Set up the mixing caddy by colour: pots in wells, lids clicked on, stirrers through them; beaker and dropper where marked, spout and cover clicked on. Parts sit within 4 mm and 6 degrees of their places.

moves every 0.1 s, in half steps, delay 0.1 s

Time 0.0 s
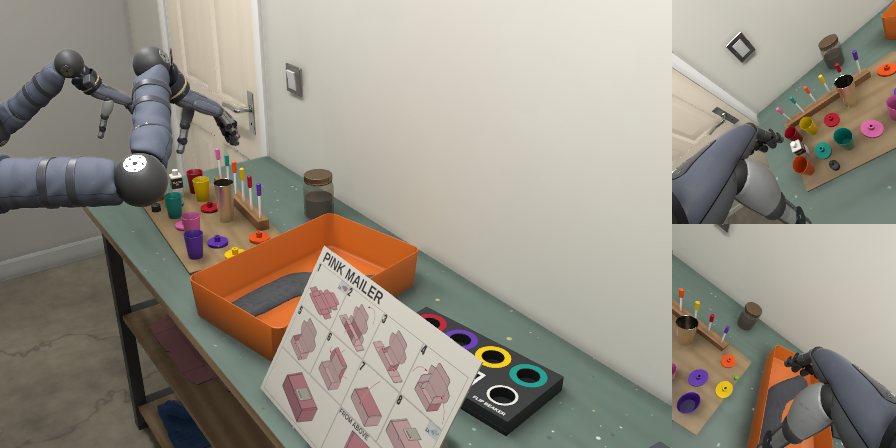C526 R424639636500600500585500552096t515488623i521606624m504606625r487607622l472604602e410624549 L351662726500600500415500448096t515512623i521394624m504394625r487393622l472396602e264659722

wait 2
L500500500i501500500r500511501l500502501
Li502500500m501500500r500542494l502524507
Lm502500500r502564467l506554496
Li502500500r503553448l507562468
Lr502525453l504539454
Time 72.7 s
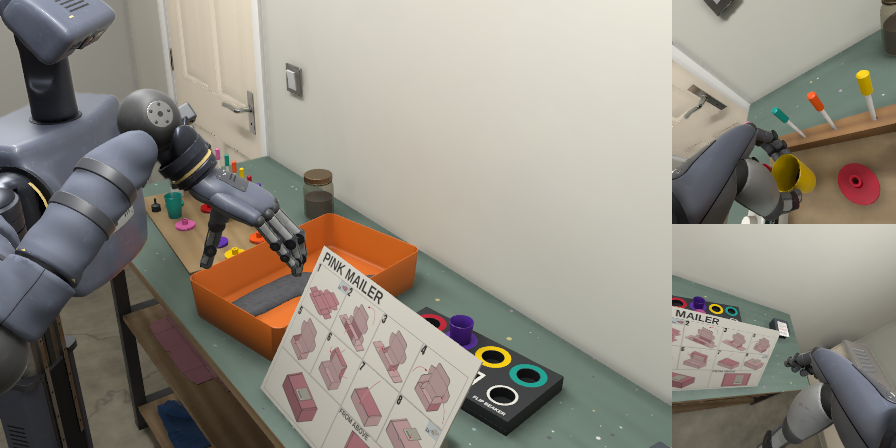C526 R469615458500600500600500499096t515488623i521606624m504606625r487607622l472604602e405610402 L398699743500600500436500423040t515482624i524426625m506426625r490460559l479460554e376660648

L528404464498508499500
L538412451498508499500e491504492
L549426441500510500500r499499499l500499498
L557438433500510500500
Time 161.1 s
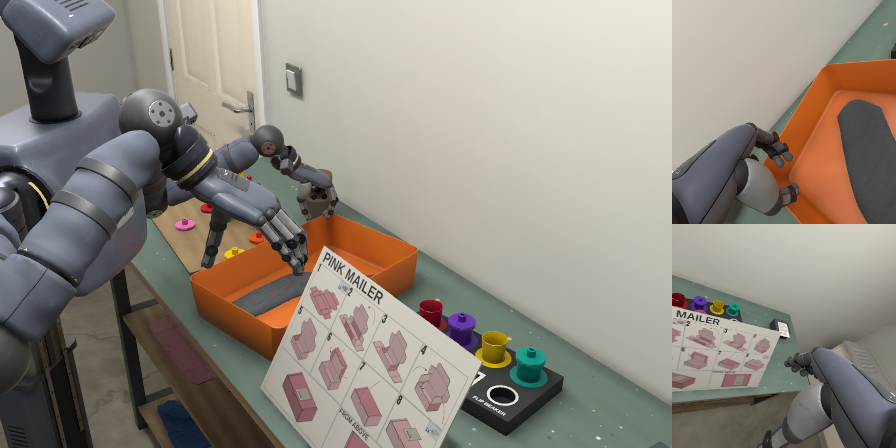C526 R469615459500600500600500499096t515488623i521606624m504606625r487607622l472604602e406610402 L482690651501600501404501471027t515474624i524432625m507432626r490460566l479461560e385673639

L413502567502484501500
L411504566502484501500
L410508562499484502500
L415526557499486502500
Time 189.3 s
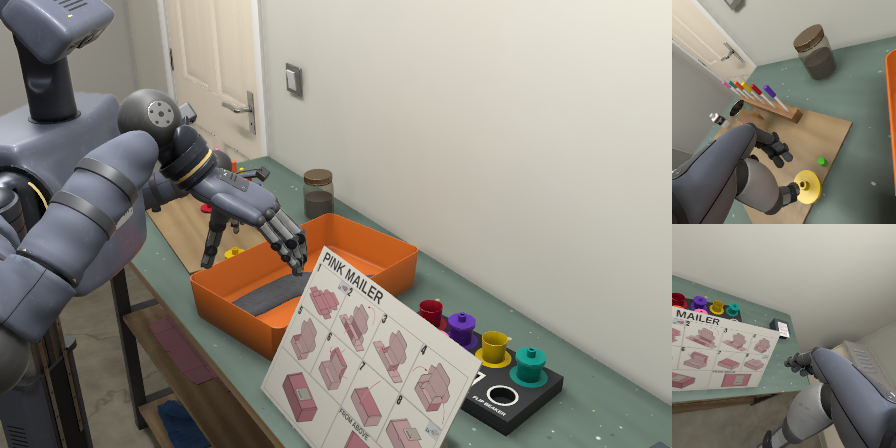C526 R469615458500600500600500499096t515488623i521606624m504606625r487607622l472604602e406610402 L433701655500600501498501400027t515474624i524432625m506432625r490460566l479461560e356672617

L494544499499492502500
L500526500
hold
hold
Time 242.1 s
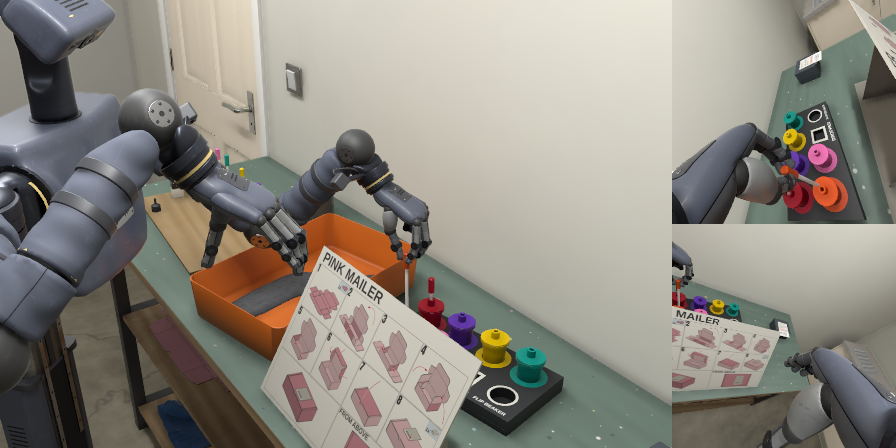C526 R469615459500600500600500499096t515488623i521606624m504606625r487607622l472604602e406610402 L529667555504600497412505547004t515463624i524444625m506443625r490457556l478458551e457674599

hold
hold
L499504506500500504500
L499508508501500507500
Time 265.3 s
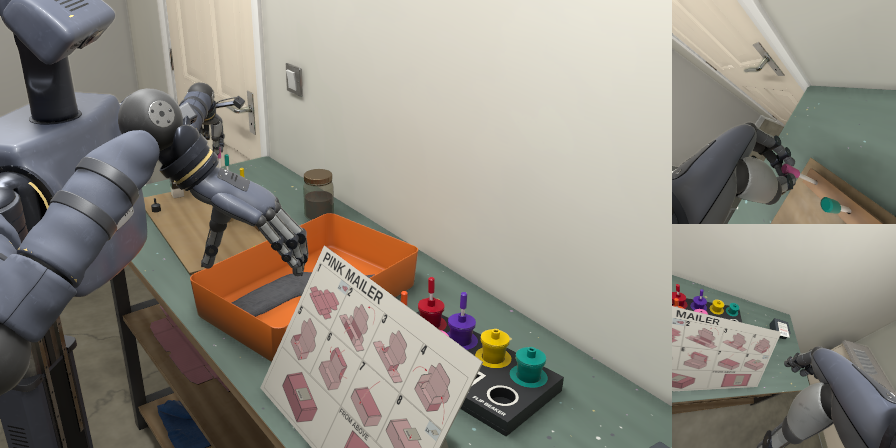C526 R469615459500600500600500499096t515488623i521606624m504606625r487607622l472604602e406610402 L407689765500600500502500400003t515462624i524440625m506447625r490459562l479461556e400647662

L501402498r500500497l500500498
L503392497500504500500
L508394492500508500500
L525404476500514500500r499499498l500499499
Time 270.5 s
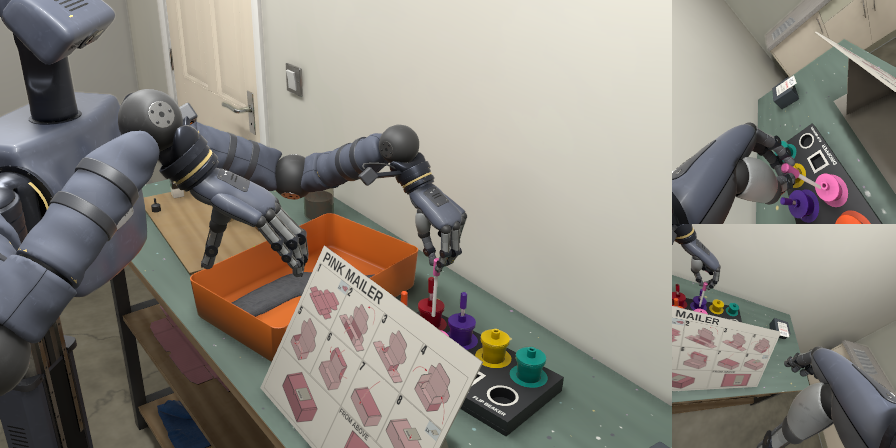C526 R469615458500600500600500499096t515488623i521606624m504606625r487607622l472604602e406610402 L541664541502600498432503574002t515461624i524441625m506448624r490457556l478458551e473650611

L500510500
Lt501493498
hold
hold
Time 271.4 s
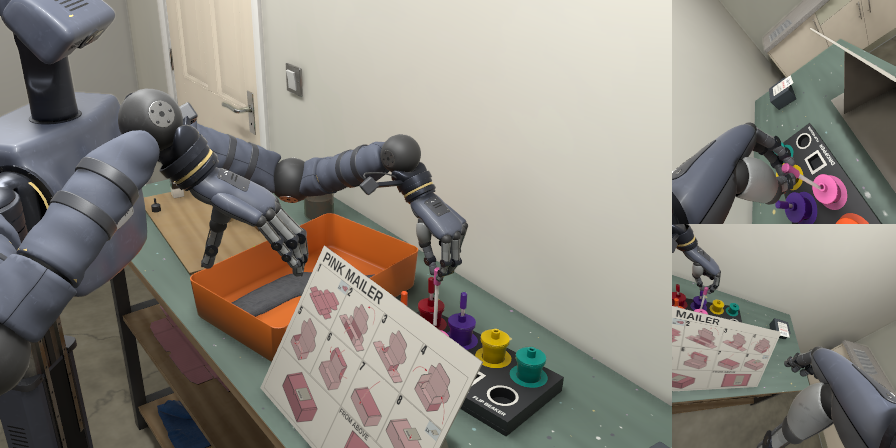C526 R469615458500600500600500499096t515488623i521606624m504606625r487607622l472604602e406610402 L542668541503600498434504575002t515461624i524440626m507448624r490457556l478458551e473651611

hold
L500498500500502500500e499506491
Le496522474
Le491536459
Le489540450
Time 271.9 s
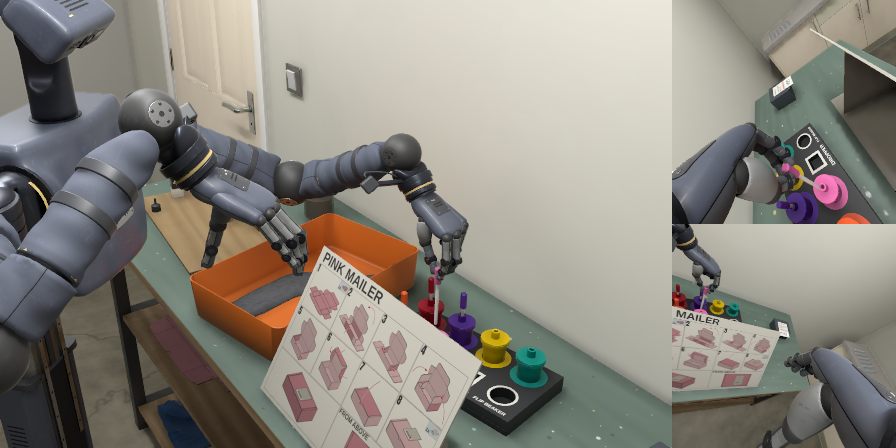C526 R469615459500600500600500499096t515488623i521606624m504606625r487607622l472604602e406610402 L542667541503600497434504575002t515461624i524440626m507448624r490457556l478458551e472654608

Le487536444
Le488530442
Le488528442
Le491520450
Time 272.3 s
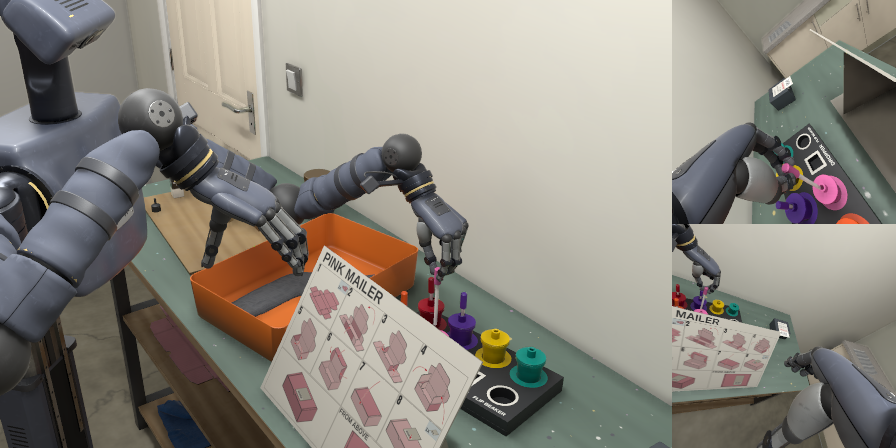C526 R469615458500600500600500499096t515488623i521606624m504606625r487607622l472604602e406610402 L542667541503600497434504575002t515461624i524440626m507448624r490457556l478458551e469661597

hold
Lm500499501
hold
hold
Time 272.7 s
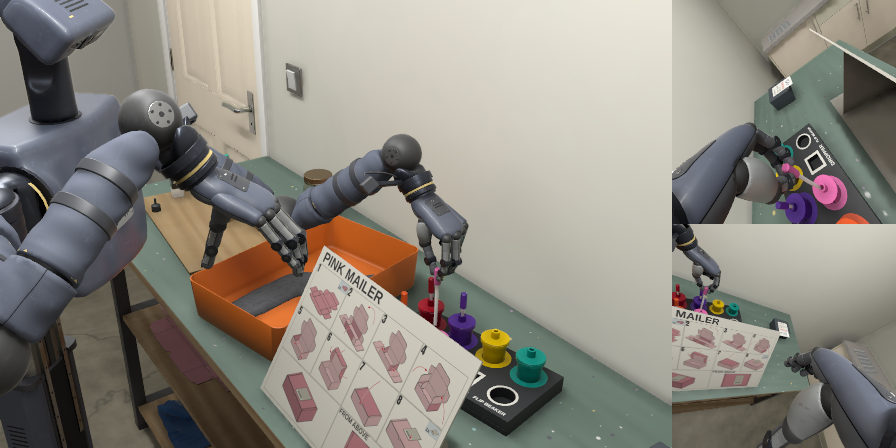C526 R469615458500600500600500499096t515488623i521606624m504606625r487607622l472604602e406610402 L542668540503600498434504575002t515461624i524440626m507447625r490457556l478458551e468664590

L502504505496498500500
L503508508490498502500
L501508507493500501500
L499508502
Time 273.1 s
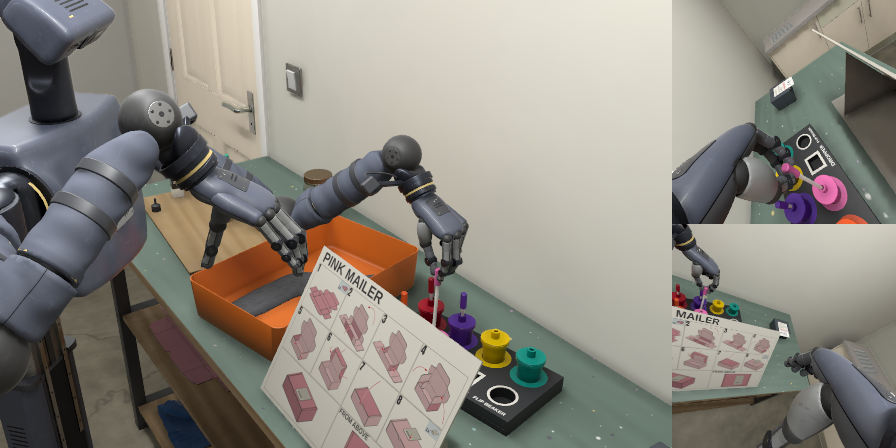C526 R469615458500600500600500499096t515488623i521606624m504606625r487607622l472604602e406610402 L542668541502600494434506575002t515461624i524440626m506447625r490457556l478458551e467665591

L500510500498500499500
L500516500
L500522500
L500528500
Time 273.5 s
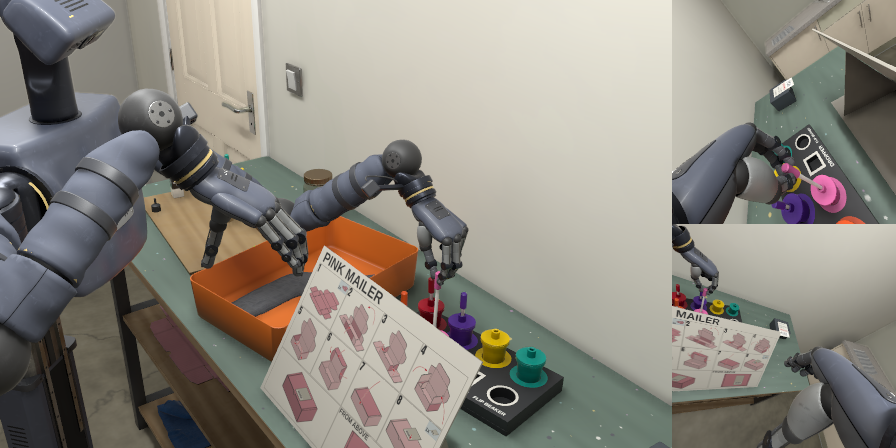C526 R469615458500600500600500499096t515488623i521606624m504606625r487607622l472604602e406610402 L542671542502600492434507575002t515461624i524440626m506447625r490457556l478458551e466666592

L500538500
L499546502
L497552501
L498552499
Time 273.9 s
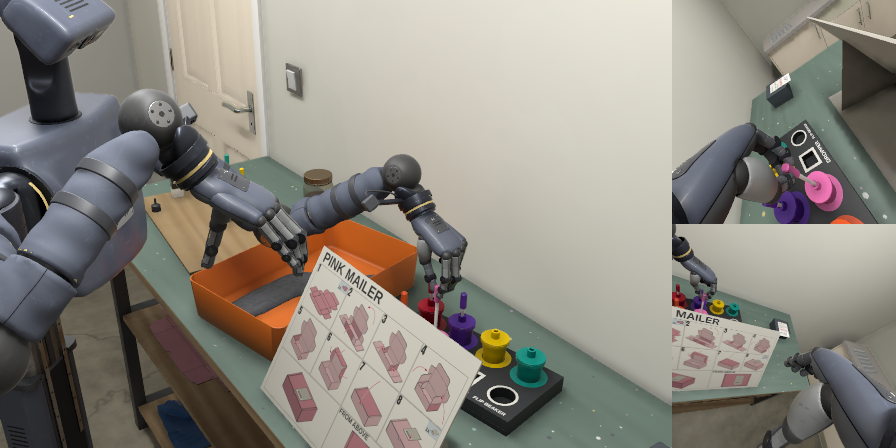C526 R469615458500600500600500499096t515488623i521606624m504606625r487607622l472604602e406610402 L542679542502600493434507575002t515461624i524440626m506447625r490457556l478458551e463669592

L500542500
L500530500
L500520500
L500512500
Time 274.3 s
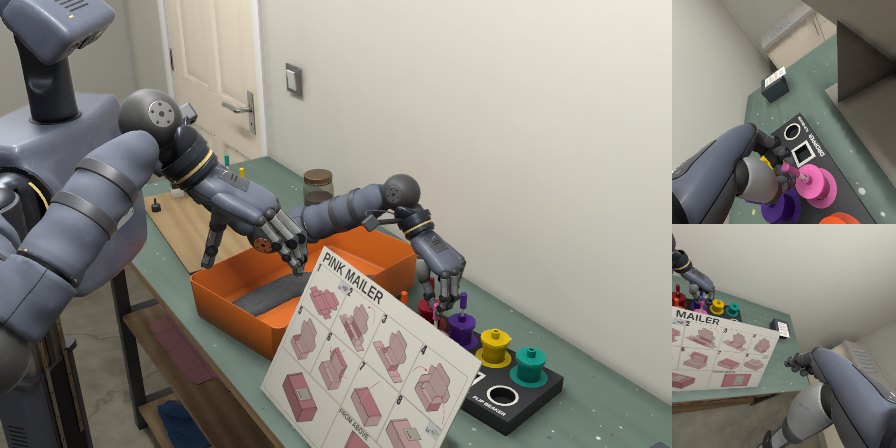C526 R469615458500600500600500499096t515488623i521606624m504606625r487607622l472604602e406610402 L542688542502600492434507575002t515461624i524440626m506447625r490457556l478458551e460673593

L500504500
hold
hold
Lt500497499i499504499
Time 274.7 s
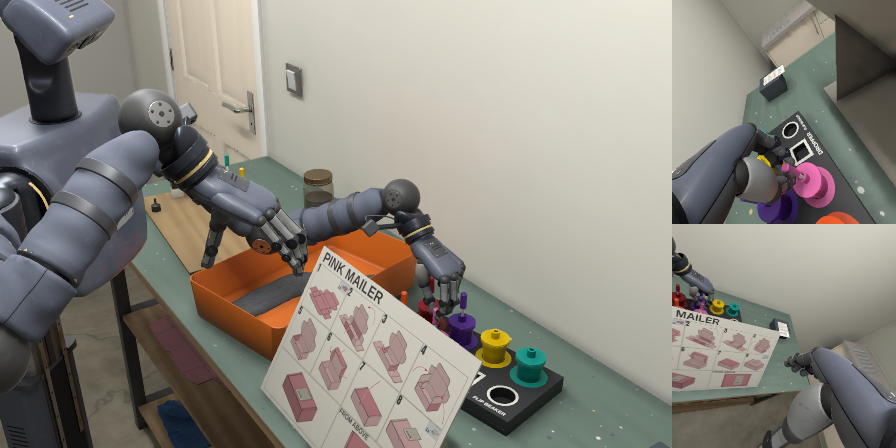C526 R469615458500600500600500499096t515488623i521606624m504606625r487607622l472604602e406610402 L542690542502600493434507575002t515461624i524440626m506447625r490457556l478458551e460673593

L500498500t500499500i500501500
Lt500502500i500499500m500498500
Lt500503500i500497500m500497500
Lt500504500i500496500m500495500
Lt500508500i500493499m500488500r500501502l500501501
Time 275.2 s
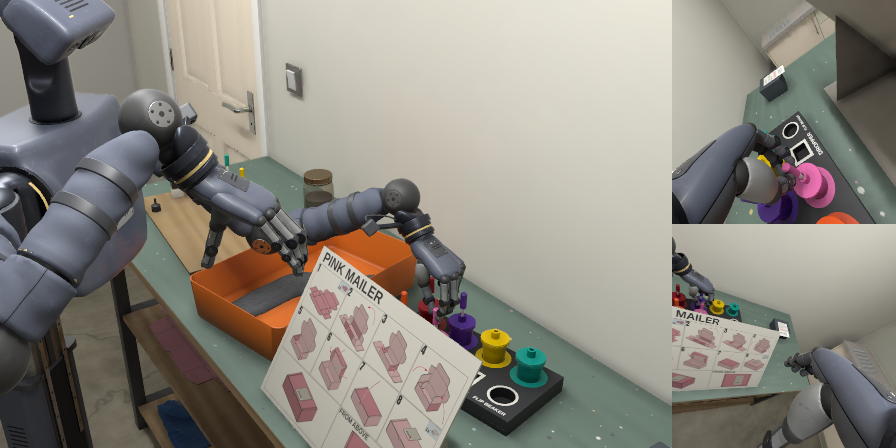C526 R469615458500600500600500499096t515488623i521606624m504606625r487607622l472604602e406610402 L542690542502600493434507575006t515463624i524438626m506446625r490457556l478458551e460673593

Lt500508500i500495499m500489500r500503503l500502504
L500496500i499498499r500502506l500501503
L500476500i499501500r500501504l501501505
L498454504r500500503l501501504
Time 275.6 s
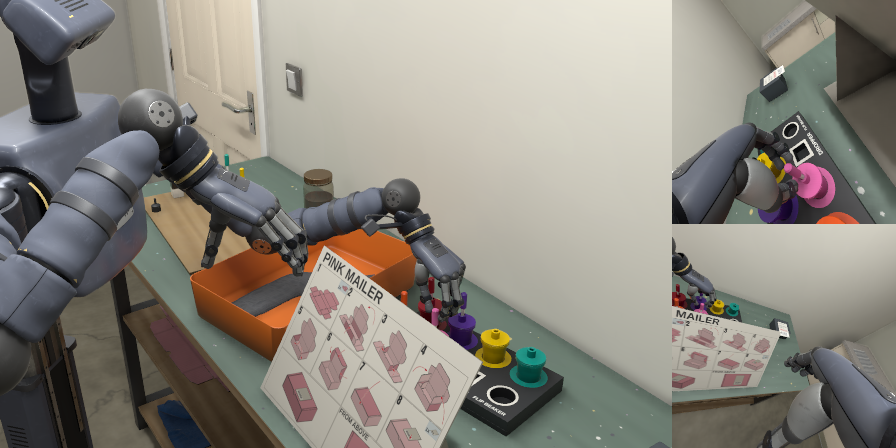C526 R469615458500600500600500499096t515488623i521606624m504606625r487607622l472604602e406610402 L542689542502600493434507575023t515471624i524432625m506434625r490460559l478460554e460673593

L498442525500494500500t500501500r500500502l501501504
L498442551502486501500r500500502e507490518
L497456579502482501500r500500502l500500502e497496532
L495476598499478502500r500500502
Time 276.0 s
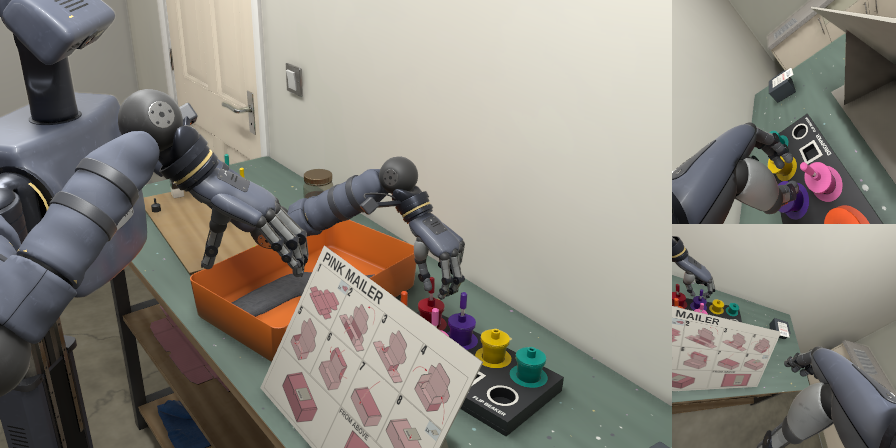C526 R469615458500600500600500499096t515488623i521606624m504606625r487607622l472604602e406610402 L542678547503600493430507571024t515472624i523434625m506434625r490460563l479461558e462670595

L494492606499476502500r500500502
L491498607502476501500
L487500606502474501500
L486500605502474501500
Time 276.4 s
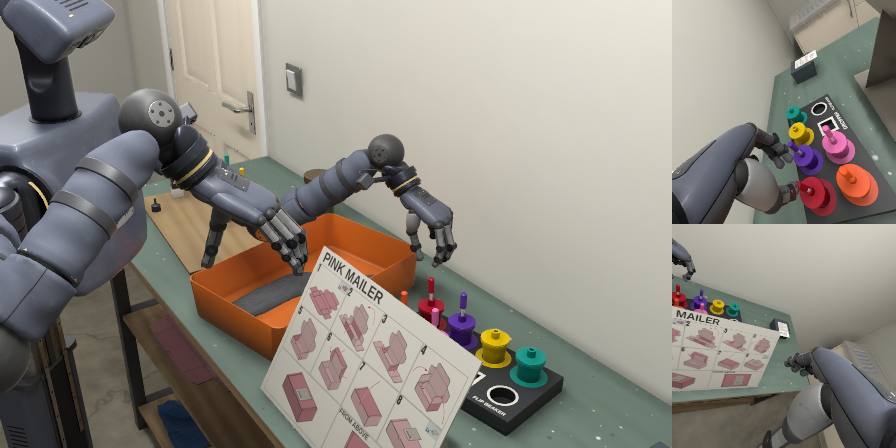C526 R469615459500600500600500499096t515488623i521606624m504606625r487607622l472604602e406610402 L541675569503600494419506558024t515472624i523434625m506434625r490460565l479461560e458672606

L483500606502474501500
L479500604502472501500e467510540
L476502603502472501500
L473502604502472501500
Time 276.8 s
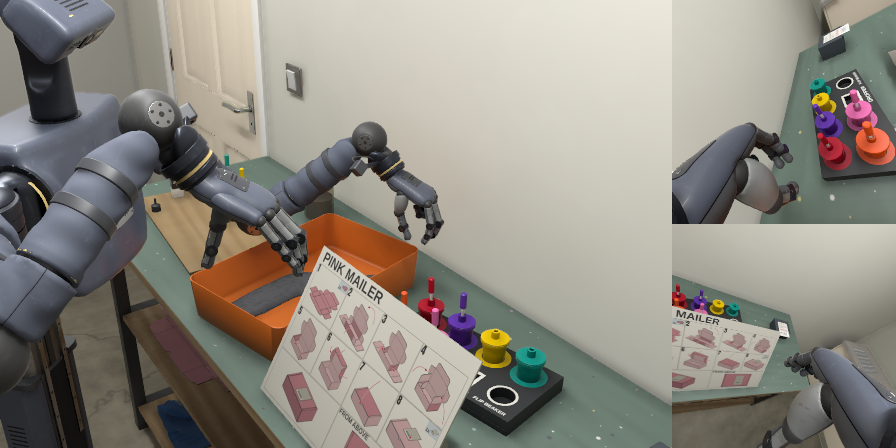C526 R469615458500600500600500499096t515488623i521606624m504606625r487607622l472604602e406610402 L537675592504600495409506540024t515472624i523434625m506434625r490460566l479461560e450674616

L471500603501470503500
L467500601501470503500
L466500601502470501500
L462500599502470501500
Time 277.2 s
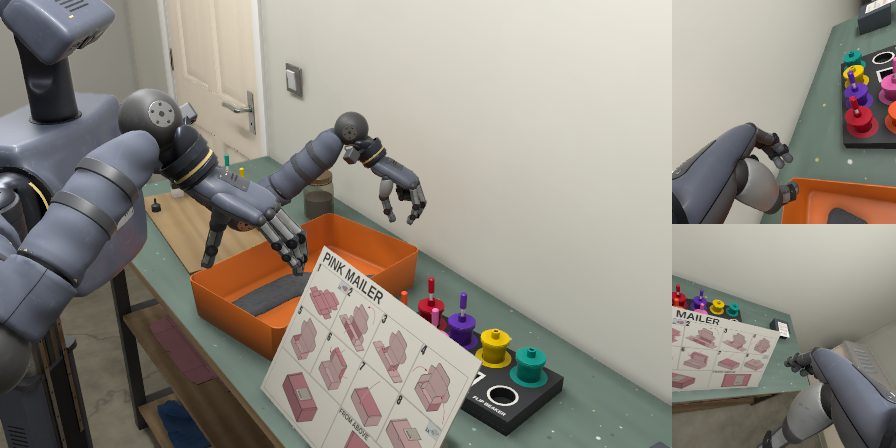C526 R469615459500600500600500499096t515488623i521606624m504606625r487607622l472604602e406610402 L530675615504600496402505519024t515472624i523434625m506434625r490460566l479461560e442675625

L458498597501468503500
L456500597501468503500e467504516
L454500593502470501500
L450500592502470501500
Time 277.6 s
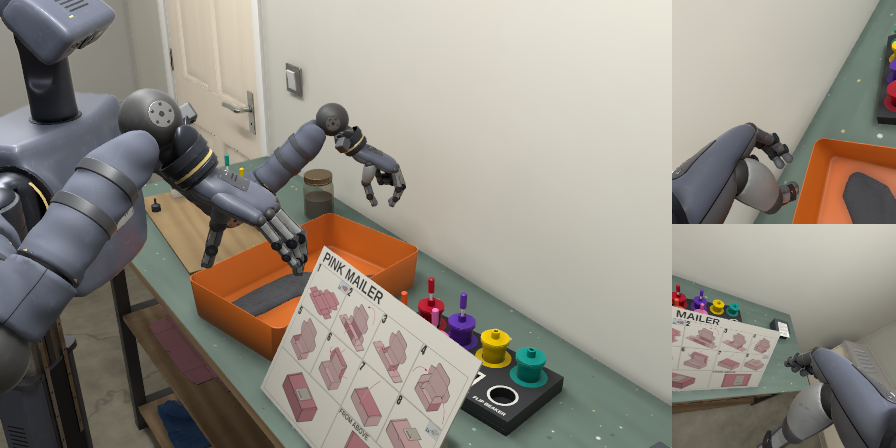C526 R469615459500600500600500499096t515488623i521606624m504606625r487607622l472604602e406610402 L521675637504600498400504495024t515472624i523434625m506434625r490460566l479461560e433676630

L445500592501468503500
L444500591501468503500
L441500588501468503500
L439500587501468503500
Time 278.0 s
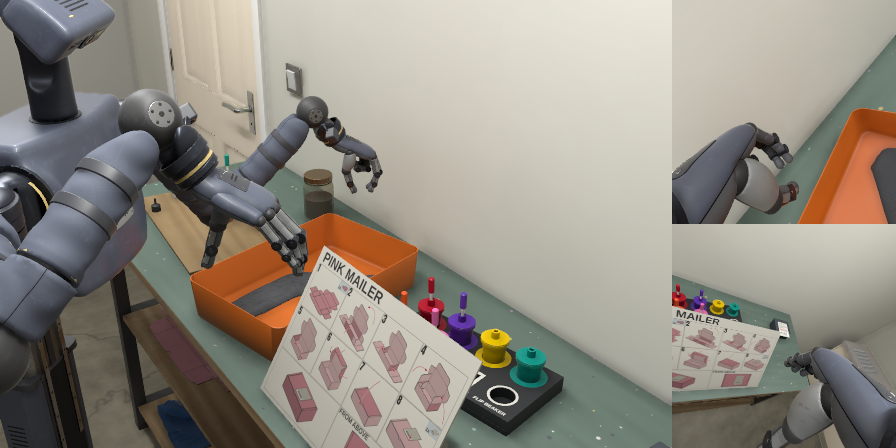C526 R469615459500600500600500499096t515488623i521606624m504606625r487607622l472604602e406610402 L510675657504600499404503472024t515472624i523434625m506434625r490460566l479461560e425677633

L436500584501470503500
L432500582502470501500
L429500579502470501500
L428500578501470503500
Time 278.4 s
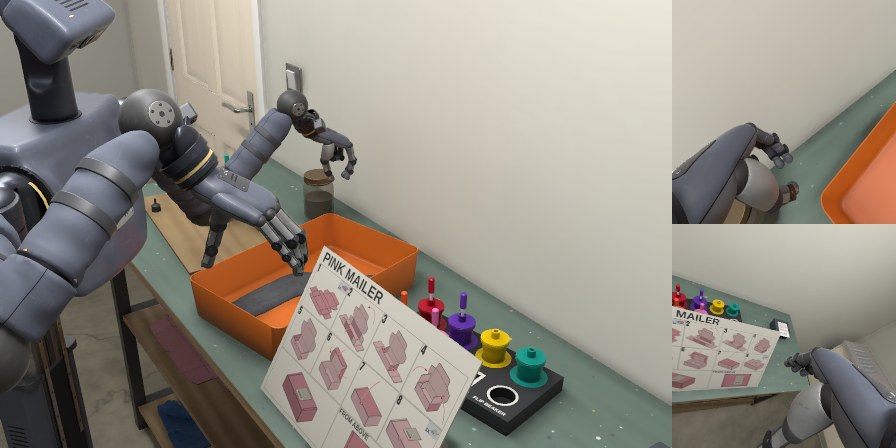C526 R469615458500600500600500499096t515488623i521606624m504606625r487607622l472604602e406610402 L495675675503600500413503450024t515472624i523434625m506434625r490460566l479461560e418677636

L425500574499470502500
L424500572499470502500
L420502570501470503500
L418502569501472503500
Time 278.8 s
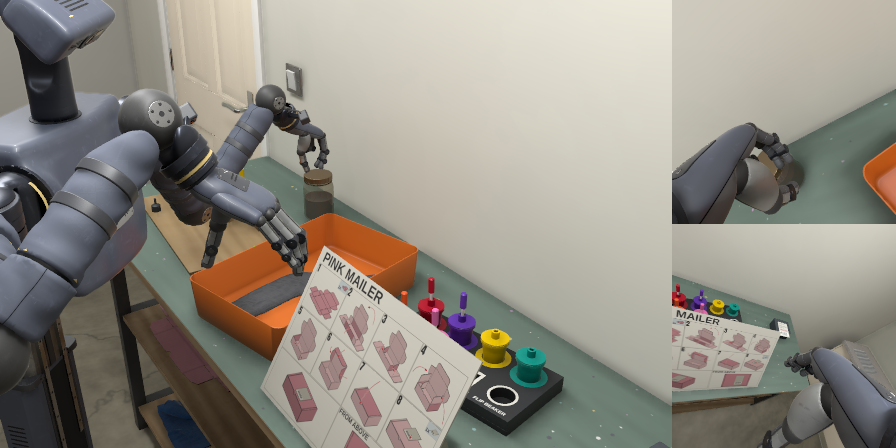C526 R469615459500600500600500499096t515488623i521606624m504606625r487607622l472604602e406610402 L479675692502600500427502432024t515472624i523434625m506434625r490460566l479461560e413677637

L417502567501472503500
L416502564499472502500
L413504561499474502500
L412506558501476503500
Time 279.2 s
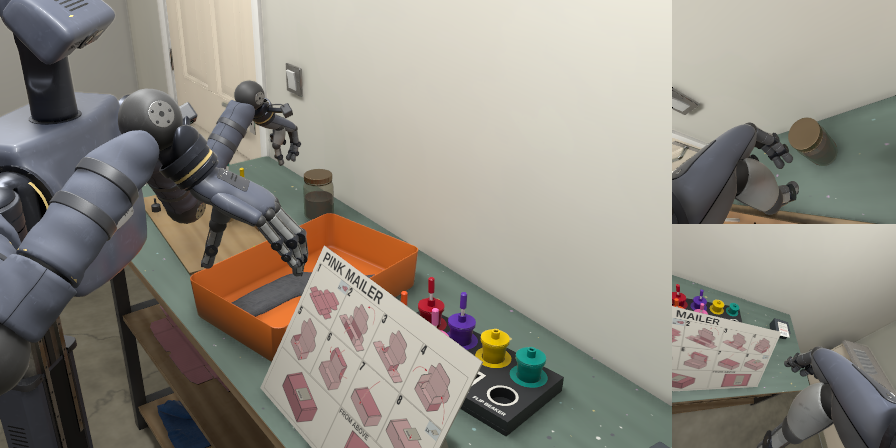C526 R469615459500600500600500499096t515488623i521606624m504606625r487607622l472604602e406610402 L460675707501600500443501418024t515472624i523434625m506434625r490460566l479461560e407677639

L413508556502476501500
L414512553500476500500
L422516545499480502500
L437518536501484503500
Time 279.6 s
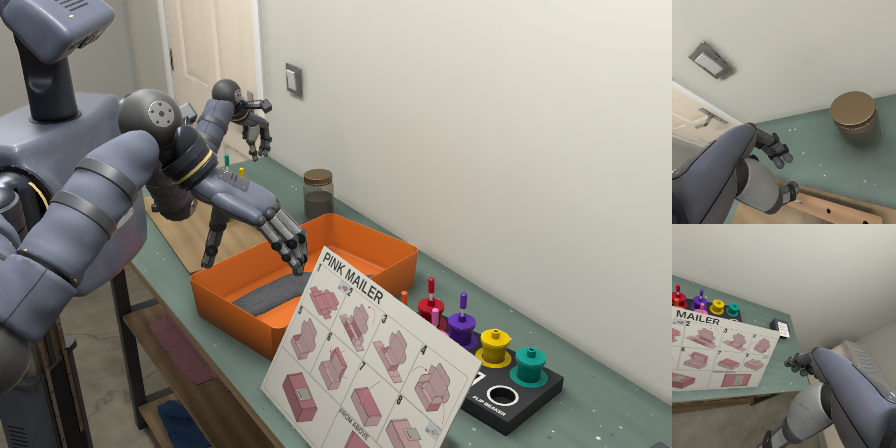C526 R469615459500600500600500499096t515488623i521606624m504606625r487607622l472604602e406610402 L441677719501600500459500409024t515472624i523434625m506434625r490460566l479461560e402676640

L455522524501488503500
L472522514502490501500
L489514506
L497504501
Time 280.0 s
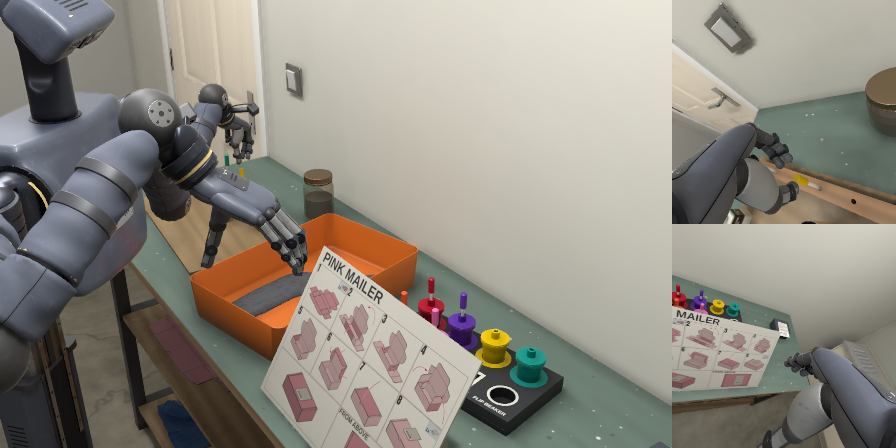C526 R469615459500600500600500499096t515488623i521606624m504606625r487607622l472604602e406610402 L430682725500600500468500405024t515472624i523434625m506434625r490460566l479461560e399676639

hold
L500500500
L500502500
L500512500
L501524498
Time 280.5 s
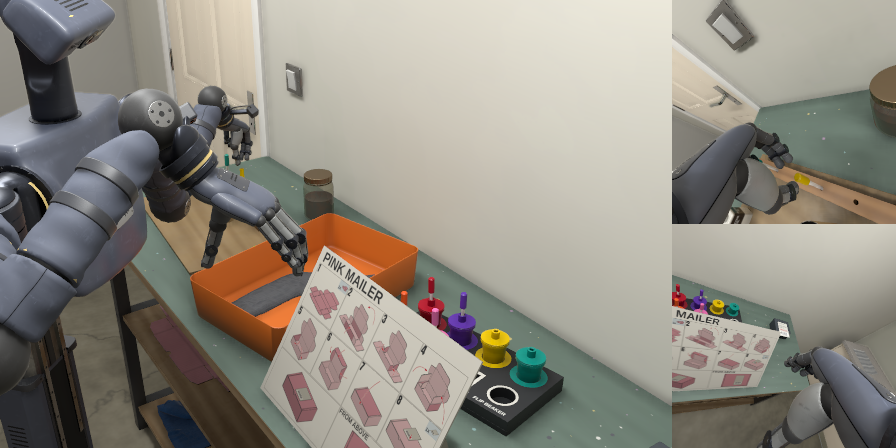C526 R469615459500600500600500499096t515488623i521606624m504606625r487607622l472604602e406610402 L430683725500600501469500405024t515472624i523434625m506434625r490460566l479461560e399676639

L501532498
L500532500t500497500i500503500m500503500
L500526500t500496500i500505500m500505500
L500520500t500496500
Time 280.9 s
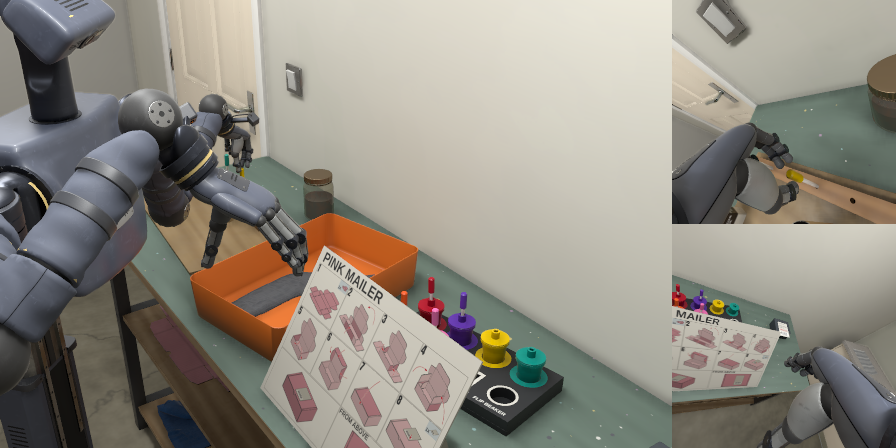C526 R469615459500600500600500499096t515488623i521606624m504606625r487607622l472604602e406610402 L430689725500600500469500405023t515472624i523434625m506434625r490460566l479461560e399678636

Lt500496500i500505500m500505500
L500502500t500496500i500505500m500505500
Li500505500m500505500
Lt500496500i500505500m500505500
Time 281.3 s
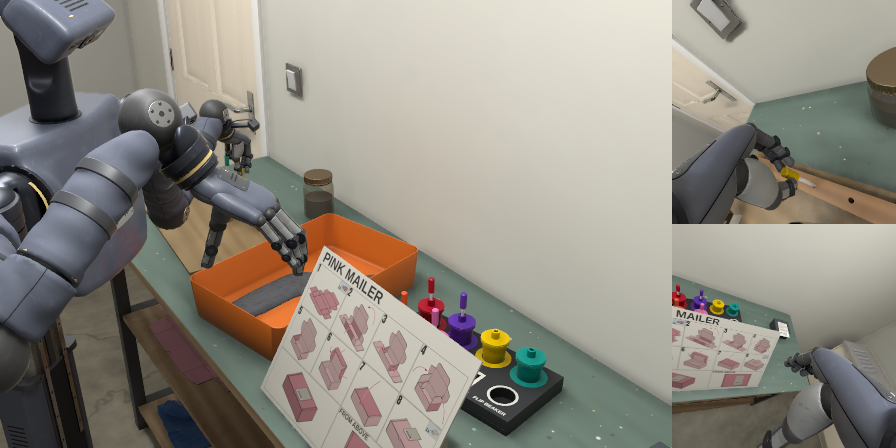C526 R469615459500600500600500499096t515488623i521606624m504606625r487607622l472604602e406610402 L430691725500600500469500405012t515467624i523440626m506440625r490460566l479461560e398679635

Lt500496500i500506500m500505500
Lt500501500i500506500m500501500
Lt500497499i500502499m500501499
Lt501492497i499502498m500503498r500500499l500500499
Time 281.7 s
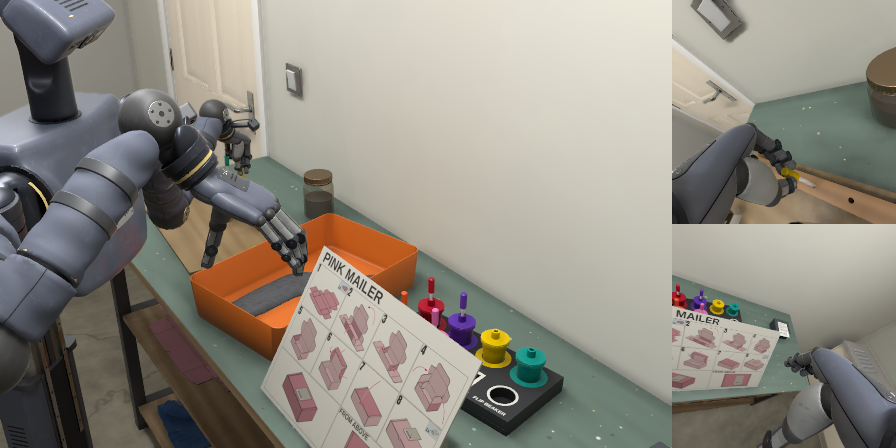C526 R469615458500600500600500499096t515488623i521606624m504606625r487607622l472604602e406610402 L430691725500600501469501405006t515466625i524445626m507444626r490460566l479461560e398679635

Lt501487496i499502498m499504498r500500497l501500497
Lt501490497
Lt501492498r500500497
Li499504498r500500497l501500497
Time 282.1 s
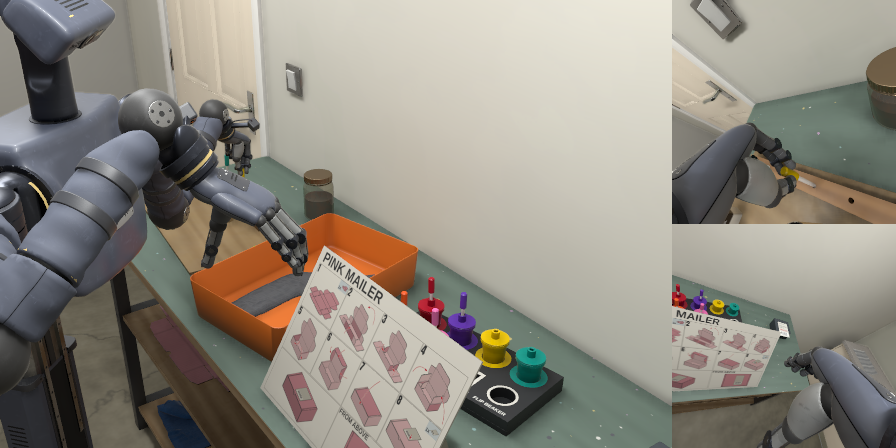C526 R469615459500600500600500499096t515488623i521606624m504606625r487607622l472604602e406610402 L430691725500600500469500405005t515464624i524445625m506444625r490460563l479461557e398679635

Lt501492498
L499500497r500500497
Li499505499m500504498r500500497l500500498
Ll500500498
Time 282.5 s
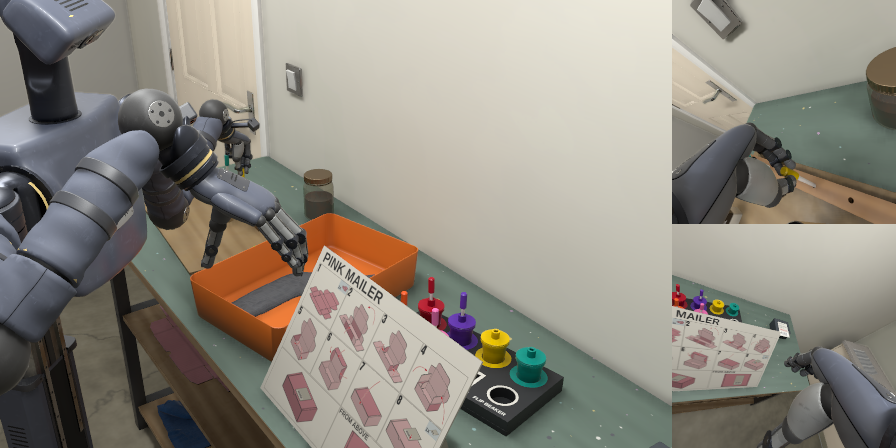C526 R469615459500600500600500499096t515488623i521606624m504606625r487607622l472604602e406610402 L430691725500600501469500405004t515464624i524445625m506444625r490460560l480461555e398679635

Lt501491497r500499498
Ll500499498
L500488500i499505498m500505498
L500464500r499499499
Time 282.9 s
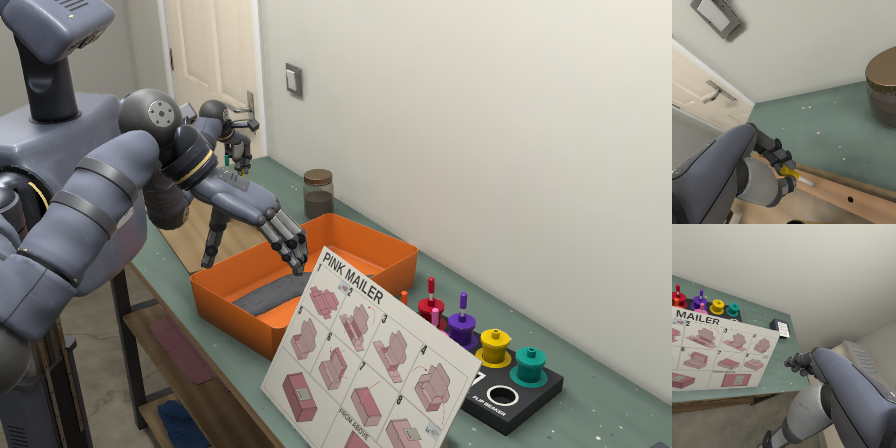C526 R469615459500600500600500499096t515488623i521606624m504606625r487607622l472604602e406610402 L430691725500600501469500405004t515464624i524445626m506444625r491460558l479461553e398679635

L502438501500502500500r499499499l500499499
L503414497500506500500t501490497
L516406487500510500500i498506498r500499499
L537410475500514500500r500498499l500499500
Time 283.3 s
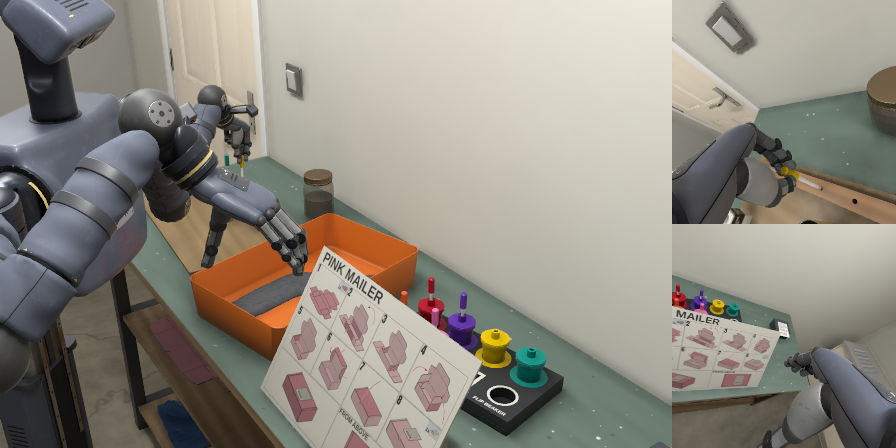C526 R469615459500600500600500499096t515488623i521606624m504606625r487607622l472604602e406610402 L431679724500600501467501406004t515464624i524445625m506445625r490459557l478459551e399675640

L556422461498516499500t501489497
L570440449498518499500
L579456442500520500500
L581468437500520500500
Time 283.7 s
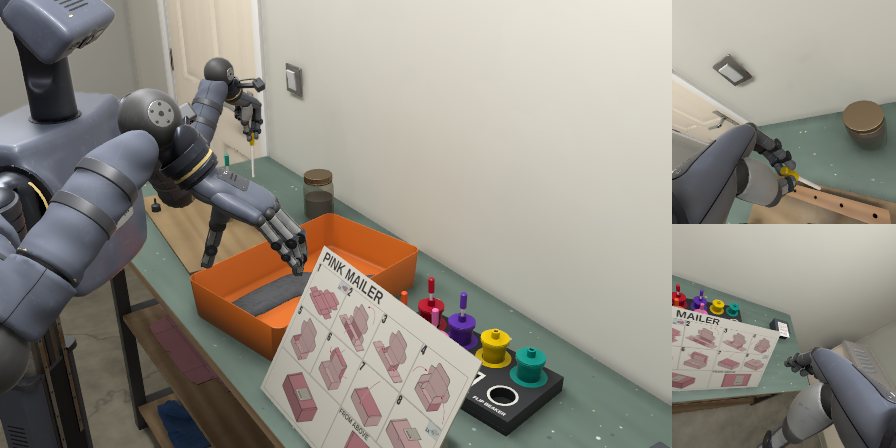C526 R469615459500600500600500499096t515488623i521606624m504606625r487607622l472604602e406610402 L442662717500600500456501410004t515464624i523445626m506445625r490457556l478458551e403670646

L582474435500520500500
L582482435500520500500
L581488432500522500500e523496501
L580490430498522499500e522496501
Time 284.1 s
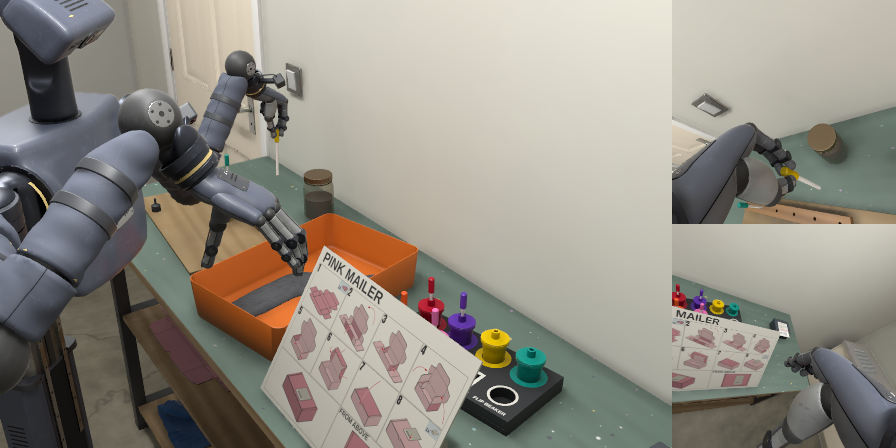C526 R469615458500600500600500499096t515488623i521606624m504606625r487607622l472604602e406610402 L460656703500600501443501418004t515464624i523445626m506445625r490457556l478458551e410669647

L581494428499522497500
L579498427499522497500
L577500426500522500500
L576500424500524500500
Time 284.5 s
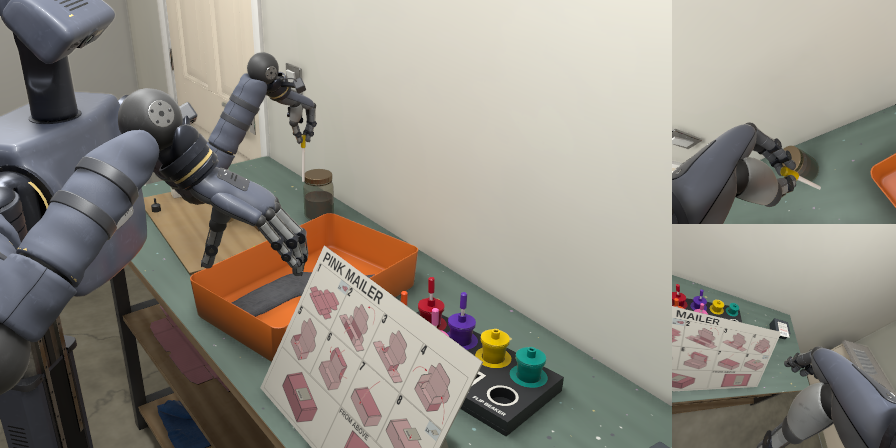C526 R469615459500600500600500499096t515488623i521606624m504606625r487607622l472604602e406610402 L477655687500600501430501428004t515464624i523445626m506445625r490457556l478458551e415668646

L576498424499524497500
L574498423499524497500
L573500420499524497500
L571500420501524498500
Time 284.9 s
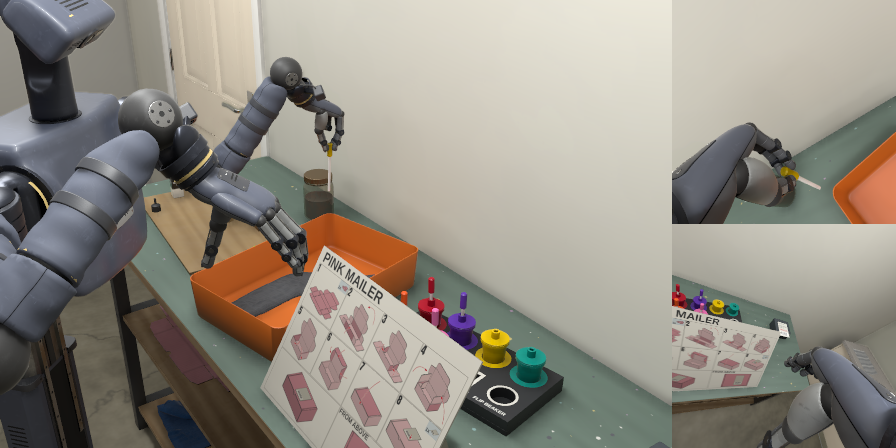C526 R469615459500600500600500499096t515488623i521606624m504606625r487607622l472604602e406610402 L494655670501600501419501442004t515464624i523445626m506445625r490457556l478458551e423667646

L570500419501524498500
L568500418498524499500
L566500417498524499500
L565498415499524497500
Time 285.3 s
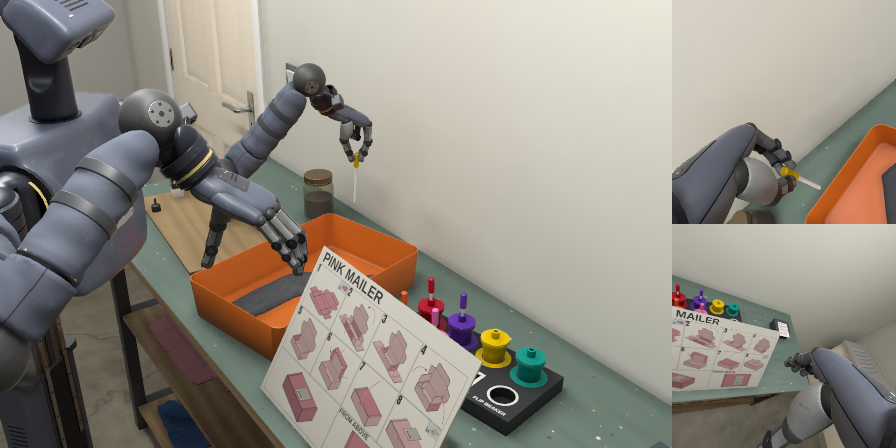C526 R469615458500600500600500499096t515488623i521606624m504606625r487607622l472604602e406610402 L510655652501600502409502458004t515464624i523445626m506445625r490457556l478458551e431664645

L563498414499524497500
L564500412499524497500
L562500411499524497500
L560500410499524497500
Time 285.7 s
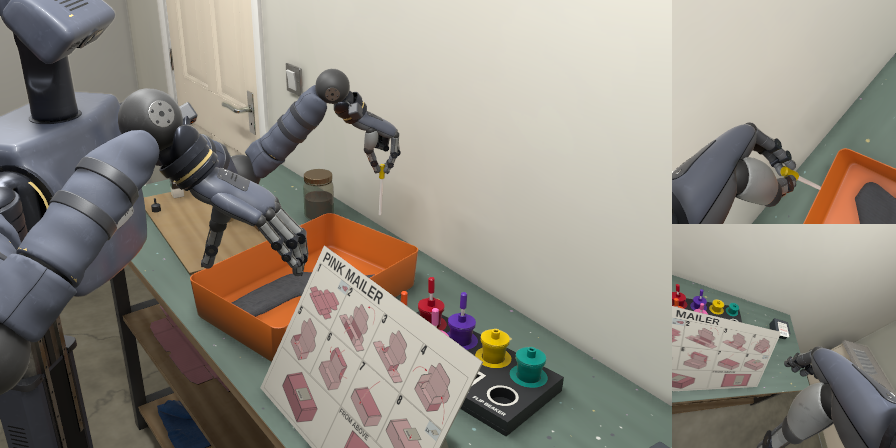C526 R469615459500600500600500499096t515488623i521606624m504606625r487607622l472604602e406610402 L524655634502600501403502475004t515464624i523445626m506445625r490457556l478458551e442661642

L558498410499524497500
L557500407498524499500
L555500406498524499500
L554500405499522497500
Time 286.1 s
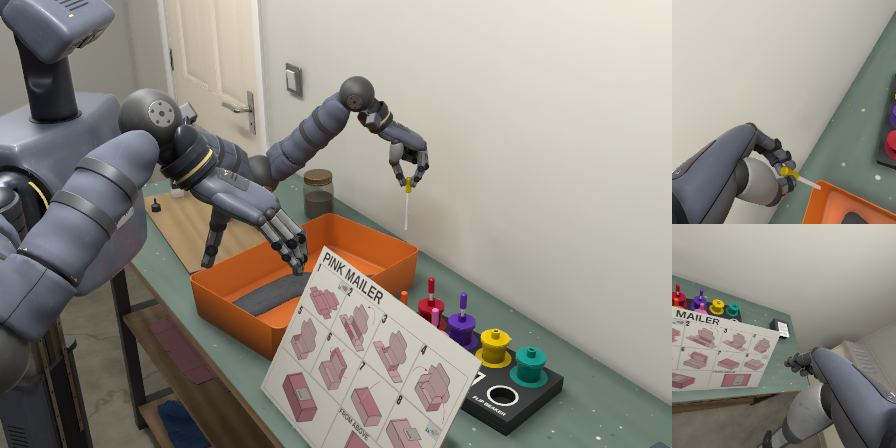C526 R469615459500600500600500499096t515488623i521606624m504606625r487607622l472604602e406610402 L537655614503600501400503493004t515464624i523445626m506445625r490457556l478458551e454658633

L551500406499522497500
L549500406501522498500
L548498403501522498500
L546498402498522499500
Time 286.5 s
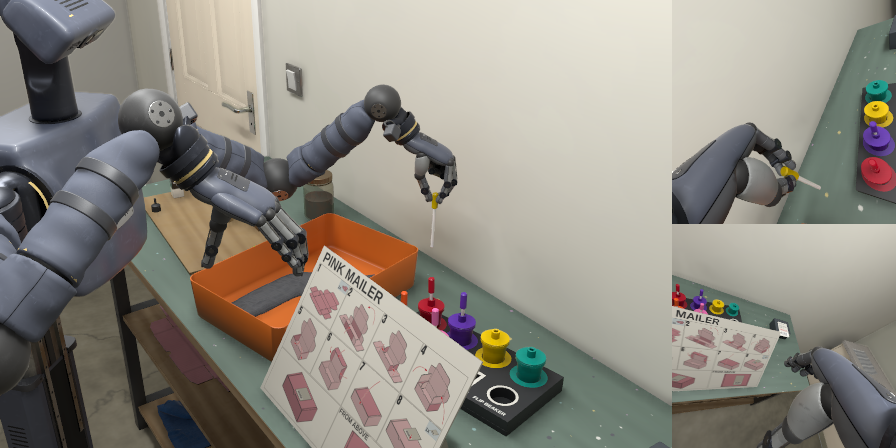C526 R469615459500600500600500499096t515488623i521606624m504606625r487607622l472604602e406610402 L548655593503600501401503510004t515464624i523445626m506445625r490457556l478458551e465656621

L544500402498522499500
L542500403499520497500
L540500402499520497500
L540502402499520497500
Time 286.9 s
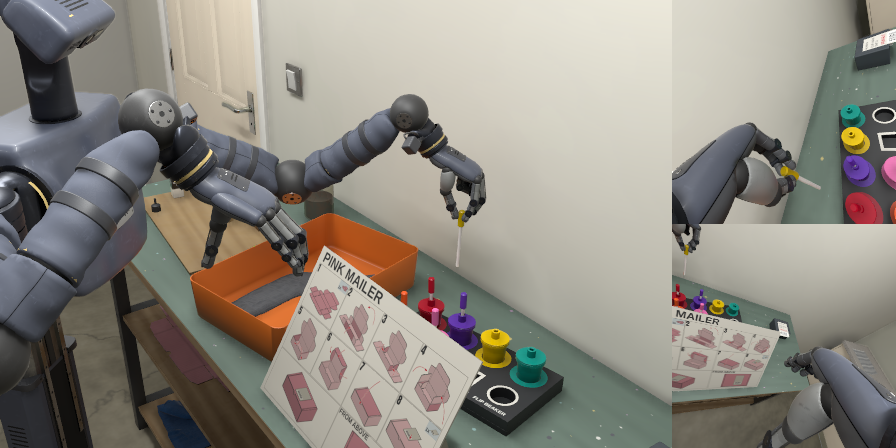C526 R469615458500600500600500499096t515488623i521606624m504606625r487607622l472604602e406610402 L558655572503600500403503526004t515464624i523445626m506445625r490457556l478458551e474651607

L538508401499518497500
L535516402501518498500
L530528415500516500500
L522540433498514499500
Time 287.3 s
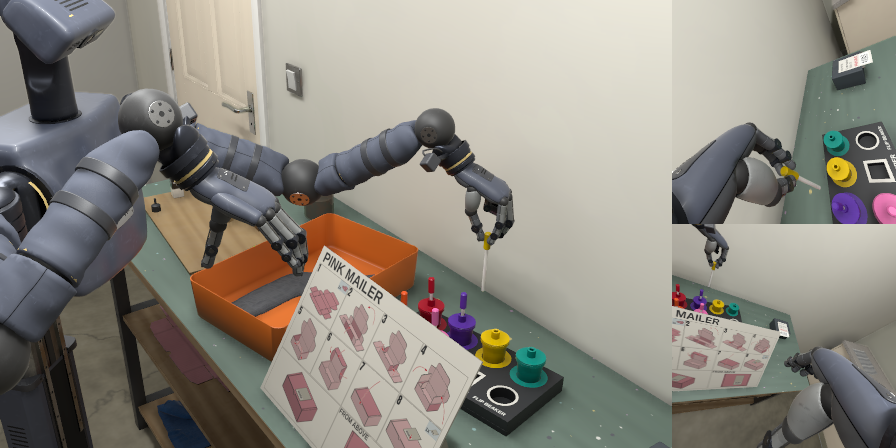C526 R469615458500600500600500499096t515488623i521606624m504606625r487607622l472604602e406610402 L567657550504600499408504540004t515464624i523445626m506445625r490457556l478458551e480645592

L514544456499510497500
L506542481499506497500
L502530496
L500516500
